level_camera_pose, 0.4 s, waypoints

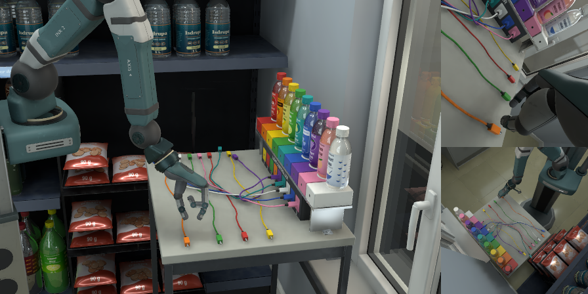R -61 685 1177, 1 96 -28, 100 -1 0, 10, tips 15 29 124, 15 65 125, 6 43 75. Base. Camera 752, 1 39 92, 100 -1 0
R485671544501596472600499500010t500500500i500500500m500500500 B500500500

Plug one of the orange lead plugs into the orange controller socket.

R481677539502591459599504514011m500501500
